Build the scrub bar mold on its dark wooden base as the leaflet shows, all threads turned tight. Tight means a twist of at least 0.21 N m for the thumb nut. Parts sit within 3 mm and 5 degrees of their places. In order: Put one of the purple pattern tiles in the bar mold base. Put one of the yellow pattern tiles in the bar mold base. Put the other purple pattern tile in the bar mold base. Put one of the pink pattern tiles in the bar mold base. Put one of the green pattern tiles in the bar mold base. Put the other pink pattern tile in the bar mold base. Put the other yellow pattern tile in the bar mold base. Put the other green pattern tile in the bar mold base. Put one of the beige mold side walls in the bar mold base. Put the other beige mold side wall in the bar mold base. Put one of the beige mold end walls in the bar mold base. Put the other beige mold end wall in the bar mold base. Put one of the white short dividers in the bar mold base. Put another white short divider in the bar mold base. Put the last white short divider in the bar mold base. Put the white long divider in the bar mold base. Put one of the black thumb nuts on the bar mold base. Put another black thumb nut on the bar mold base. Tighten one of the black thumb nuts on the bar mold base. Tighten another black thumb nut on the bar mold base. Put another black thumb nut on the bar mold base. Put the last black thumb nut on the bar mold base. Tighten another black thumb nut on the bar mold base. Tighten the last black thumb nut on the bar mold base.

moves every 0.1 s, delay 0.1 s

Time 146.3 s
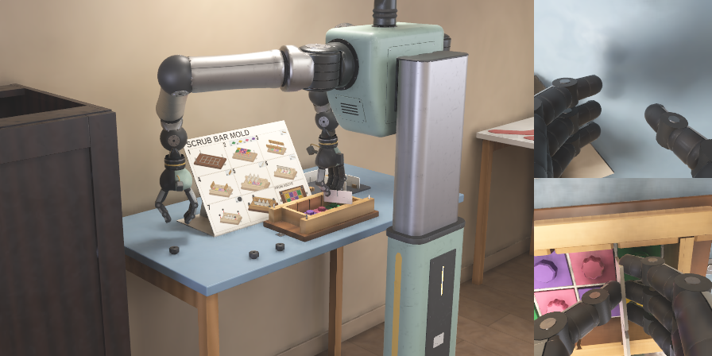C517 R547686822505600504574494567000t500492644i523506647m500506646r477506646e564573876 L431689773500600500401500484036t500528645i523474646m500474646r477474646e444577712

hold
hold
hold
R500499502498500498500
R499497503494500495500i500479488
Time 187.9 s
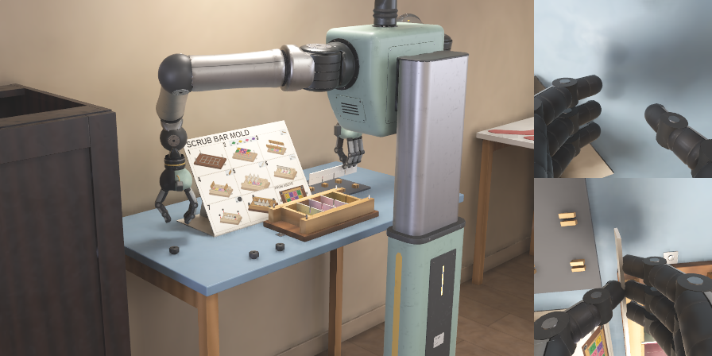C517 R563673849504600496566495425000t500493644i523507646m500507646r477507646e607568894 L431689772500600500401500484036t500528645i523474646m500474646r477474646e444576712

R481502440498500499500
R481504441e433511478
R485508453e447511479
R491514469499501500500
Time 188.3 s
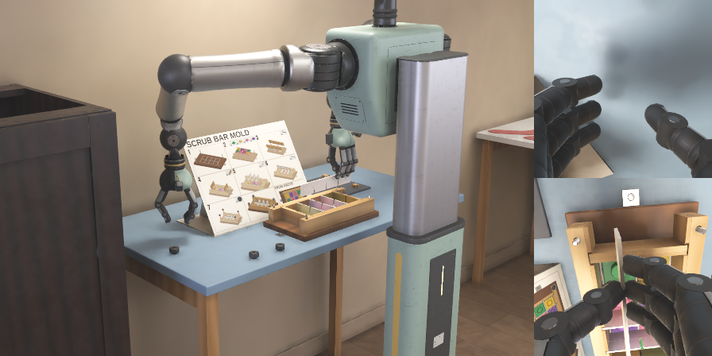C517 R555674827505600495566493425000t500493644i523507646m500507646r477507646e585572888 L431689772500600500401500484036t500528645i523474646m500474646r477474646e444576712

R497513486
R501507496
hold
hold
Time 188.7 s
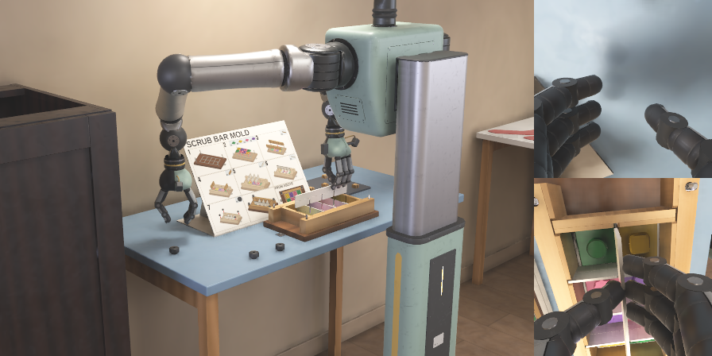C517 R552679818505600494565492425000t500493644i523507646m500507646r477507646e575577884 L431689772500600500401500484036t500528645i523474646m500474646r477474646e444576712

hold
R500501500499499498500
R500504500498499496500
R501506500498499497500
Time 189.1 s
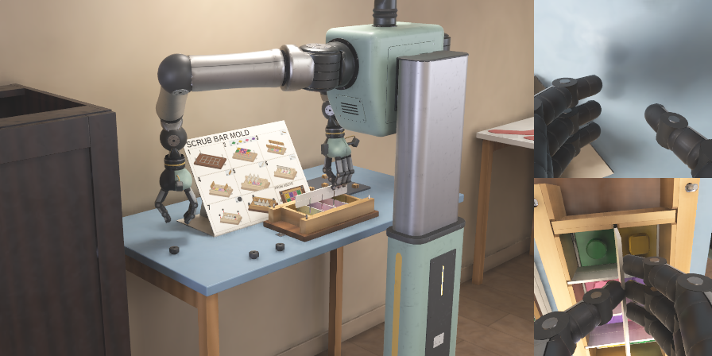C517 R552679818506600493566491425000t500493644i523507646m500507646r477507646e575577884 L431689772500600500401500484036t500528645i523474646m500474646r477474646e444576712

R502507500
R502507500
R502507499
hold
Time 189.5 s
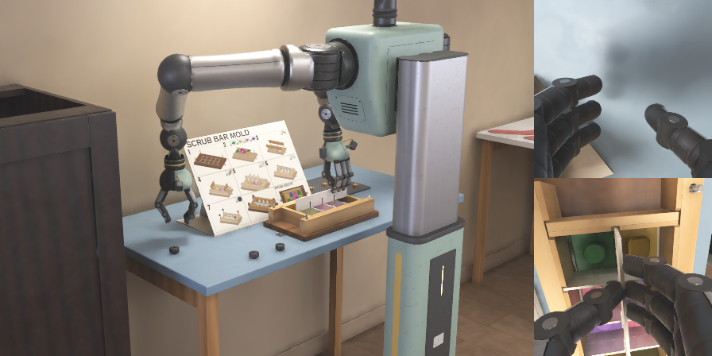C517 R552682819509599491566488426000t500493644i523507647m500507646r477507646e575579884 L431689772500600500401500484036t500528645i523474646m500474646r477474646e444576712

R501501500
Rt500527483i500482491
R501500500
R501501500
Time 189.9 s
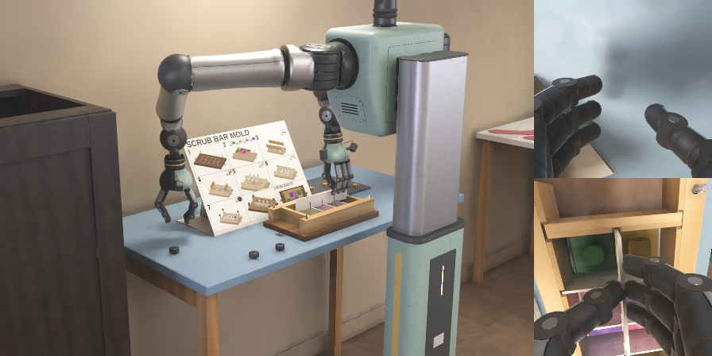C517 R552683818509599491566488426000t500493644i523507647m500507646r477507646e575580884 L431689772500600500401500484036t500528645i523474646m500474646r477474646e444576712

R501504500
R501508500
R501508499
R501507499
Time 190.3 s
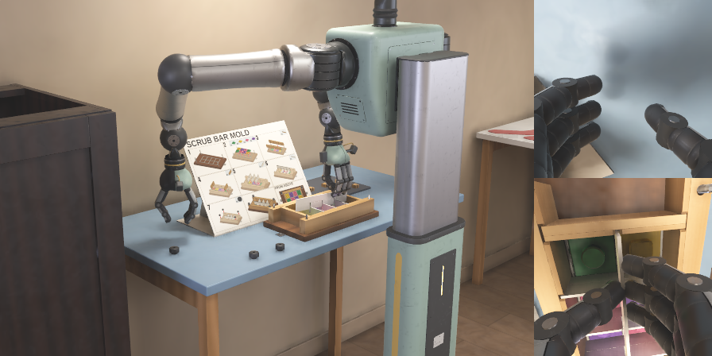C517 R552685819509599491566488426000t500493644i523507647m500507646r477507646e575581884 L431689772500600500401500484036t500528645i523474646m500474646r477474646e444576712

R500507499
R500507499
R501507499t500526484i500481490
Rt500527483i500483492r500484493
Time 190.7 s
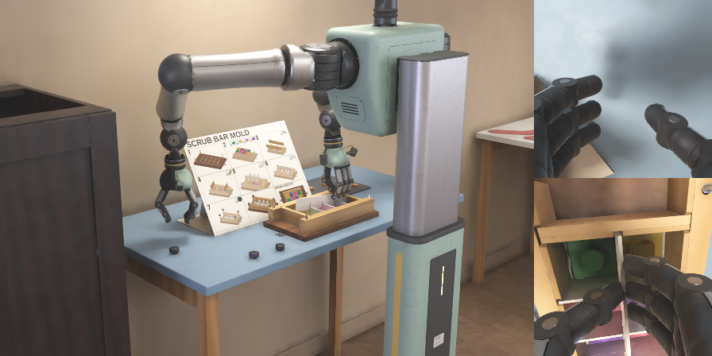C517 R552687818508599491566488426000t500493643i523507647m500507646r477507646e576583884 L431689772500600500401500484036t500528645i523474646m500474646r477474646e444576712

hold
hold
R501500500
R501494500
R501488499
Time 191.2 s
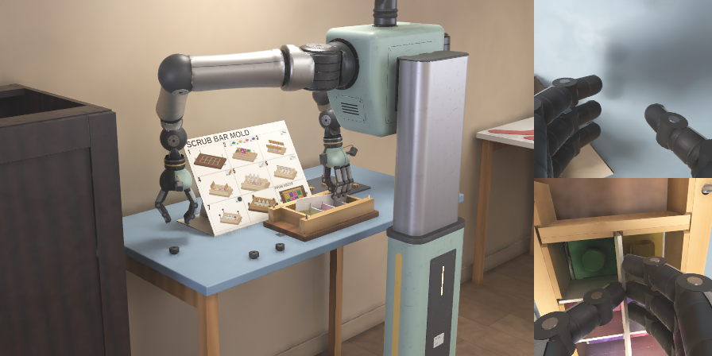C517 R552686819509599491566488426000t500493643i523508647m500508646r477507646e575582884 L431689772500600500401500484036t500528645i523474646m500474646r477474646e444576712

R501483499
R502483499
R502485500500501499500
R502491500
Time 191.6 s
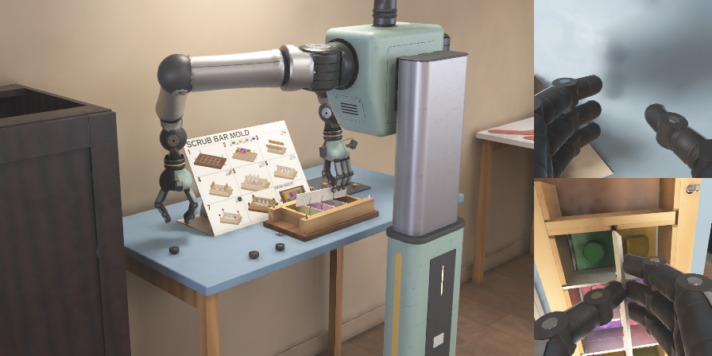C517 R552680818509599492566488426000t500493643i523507647m500508646r477508647e575579884 L431689772500600500401500484036t500528645i523474646m500474646r477474646e444576712

R501497500i500483491m500484492r500482491
hold
hold
hold
hold
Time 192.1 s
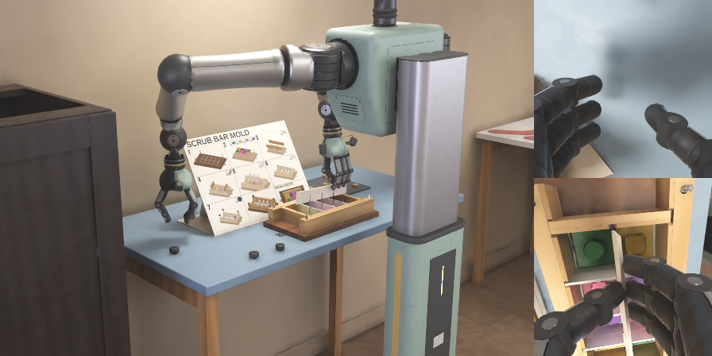C517 R552679818510599491565487425000t500493643i523507647m500508646r477508647e575577884 L431689772500600500401500484036t500528645i523474646m500474646r477474646e444576712

R502500500
R503500501
Re500497500
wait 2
R501499499
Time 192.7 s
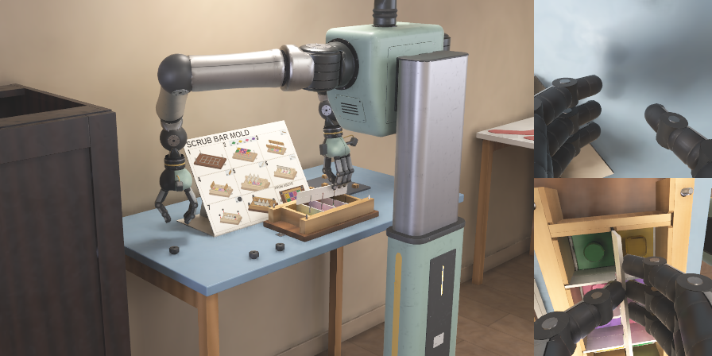C517 R553679819510599492565487425000t500493643i523507647m500508646r477508647e575576884 L431689772500600500401500484036t500528645i523474646m500474646r477474646e444576712

R500501499499500498500
R500504500499501494500
R500506500499501493500i500484492
R500506500
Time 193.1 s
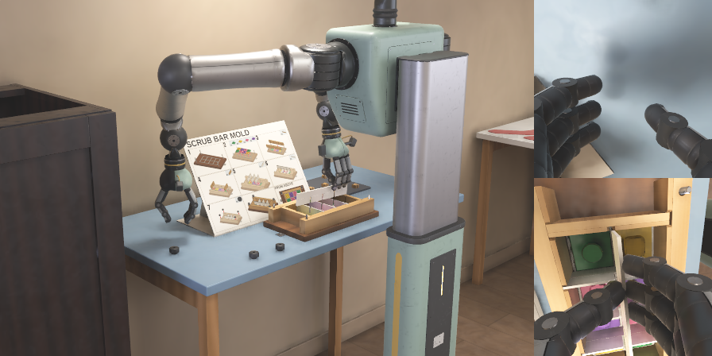C517 R552680819514599490564484425000t500493643i523507647m500508646r477508647e574577883 L431689772500600500401500484036t500528645i523474646m500474646r477474646e444576712

R501506500
R502507500
R502506500
hold
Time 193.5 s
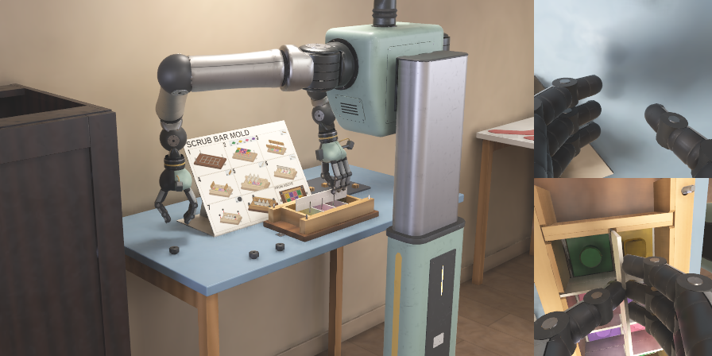C517 R552683819517598490563481425000t500493643i523507647m500508646r477508647e573580882 L431689772500600500401500484036t500528645i523474646m500474646r477474646e444576712

hold
hold
hold
R502504500
R502508500
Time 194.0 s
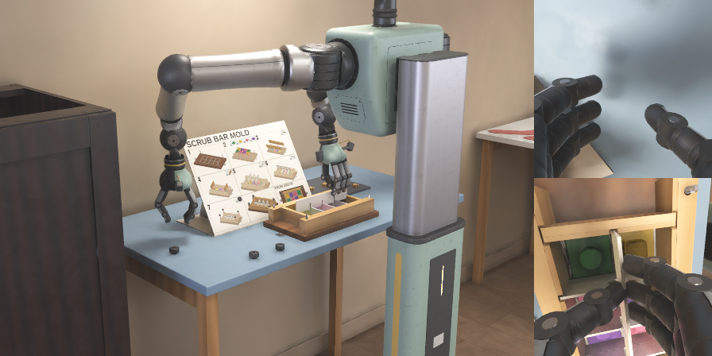C517 R552683819517598490563481425000t500493643i523507647m500508646r477508647e573580882 L431689772500600500401500484036t500528645i523474646m500474646r477474646e444576712

R501508500
R501506499500500500500i500485493r500481490
R501506499
R501507500
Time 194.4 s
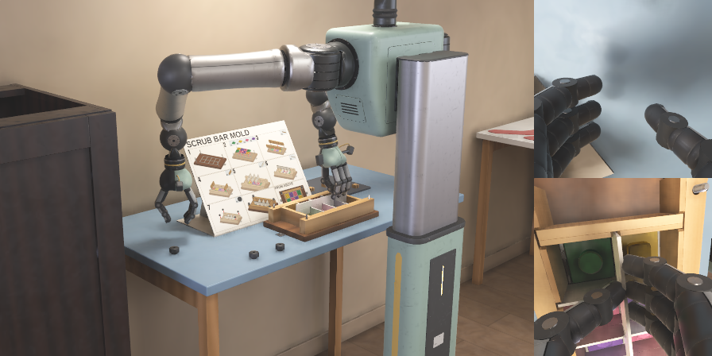C517 R552687818518598490563481425000t500493643i523507647m500508646r477508647e572583882 L431689772500600500401500484036t500528645i523474646m500474646r477474646e444576712

hold
hold
hold
R502504500
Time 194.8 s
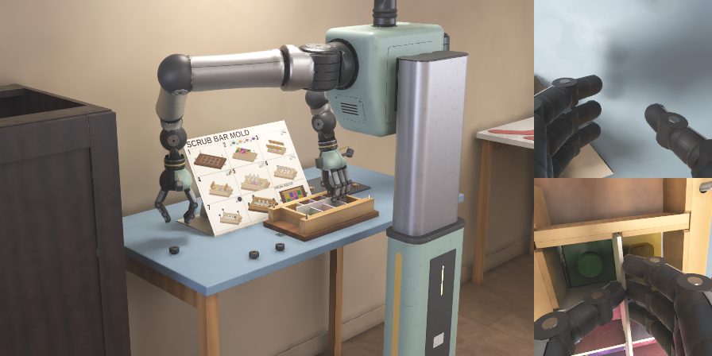C517 R552689819517598490563481425000t500493643i523507647m500508646r477508647e572584882 L431689772500600500401500484036t500528645i523474646m500474646r477474646e444576712

R501507500
R501507499
R501504500
R501502500
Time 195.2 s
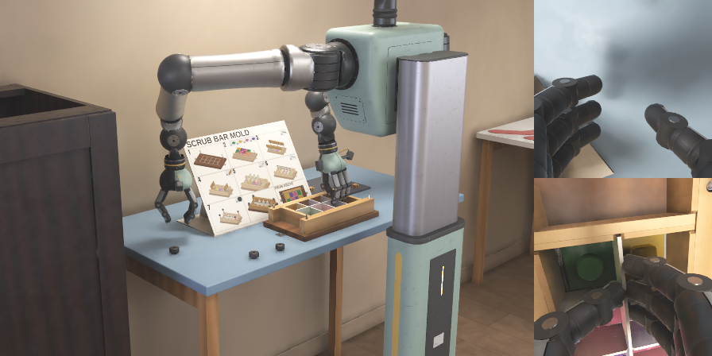C517 R552691818518598490563481425000t500493643i523507647m500508646r477508647e572586881 L431689772500600500401500484036t500528645i523474646m500474646r477474646e444576712

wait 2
Rt500514493i500492497m500492497r500490496 L501499500
Rt500501500i500499500m500499500r500499500
Rt500499500i500501500m500501500r500501500
hold
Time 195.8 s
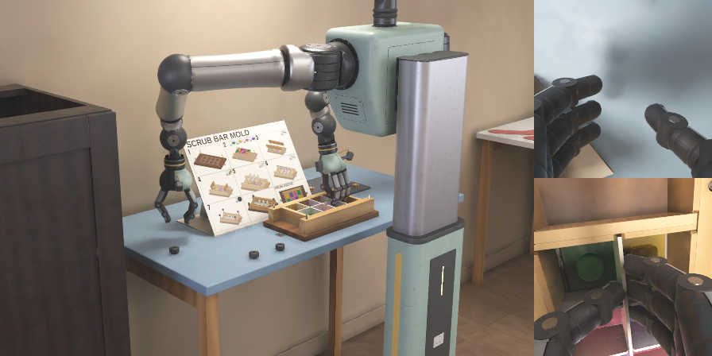C517 R552691818518598490563481425000t500493644i523508647m500508647r477508647e572586881 L431689772500600500401500484036t500528645i523474646m500474646r477474646e444576712

Rt500499499i500500499m500500499r500500499
Ri500501500m500501500r500501500
R502500500t500495500i500505500m500505500r500505500
Rt500489501i500510500m500509500r500510500
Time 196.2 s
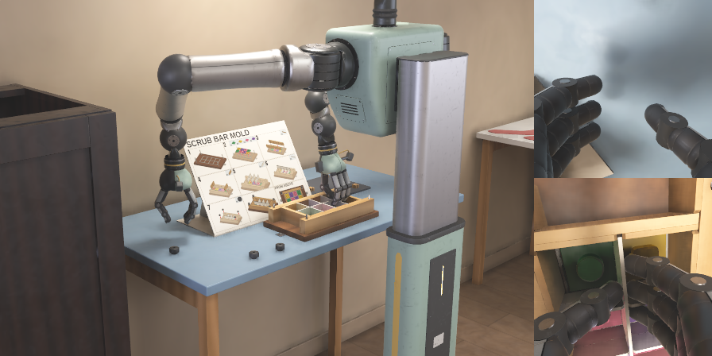C517 R552692819517598490563481425001t500491643i523510647m500510646r477510647e572586881 L431689772500600500401500484036t500528645i523474646m500474646r477474646e444576712

Rt500486501i500511499m500511500r500511499
Rt500486501i500511500m500511500r500511500
Rt500490501i500509500m500509500r500508500
hold
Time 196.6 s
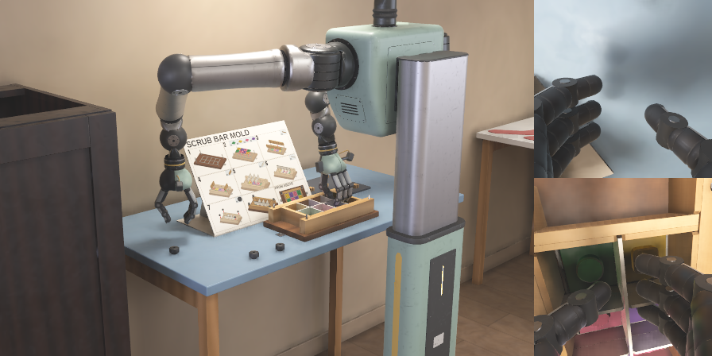C517 R552692819517598490563481425024t500479644i523521647m500521646r477521646e572586881 L431689772500600500401500484036t500528645i523474646m500474646r477474646e444576712

hold
Rt500498500i500501500
R501494500
R501483500
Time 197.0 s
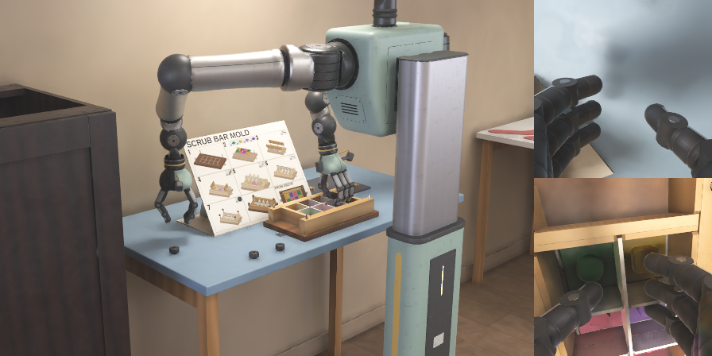C517 R552692819517598490563481425035t500473645i523526647m500526646r477525647e572586881 L431689772500600500401500484036t500528645i523474646m500474646r477474646e444576712

R504473504
R509467512501500501500
R515469526502501502500e528469516
R522476541502501504500
